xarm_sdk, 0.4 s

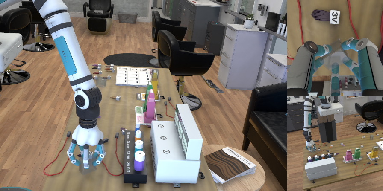R 486 -331 45, 0 0 -100, 51 -86 0, 36, tips 0 -26 146, 34 -11 146, 15 22 146, -15 22 146, -34 -11 146. Camera 517 -1210 703, 16 90 -41, 99 -13 8
arm.set_servo_cartesian([486.2, -331.4, 45.1, 180.0, -0.1, 30.9])
arm.set_gripper_position(196)
arm.move_thumb(0.0, -25.9, 146.5)
arm.move_index(34.0, -11.1, 146.2)
arm.move_middle(14.9, 21.8, 146.2)
arm.move_ring(-15.0, 21.6, 146.3)
arm.move_little(-33.7, -10.8, 146.3)

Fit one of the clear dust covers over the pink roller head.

arm.set_servo_cartesian([486.2, -331.2, 53.9, 180.0, 0.0, 31.4])
arm.set_gripper_position(92)
arm.move_thumb(0.0, -9.3, 138.1)
arm.move_index(12.0, -3.7, 136.7)
arm.move_middle(6.4, 4.1, 136.5)
arm.move_ring(-6.5, 3.9, 136.7)
arm.move_little(-10.9, -4.1, 136.8)
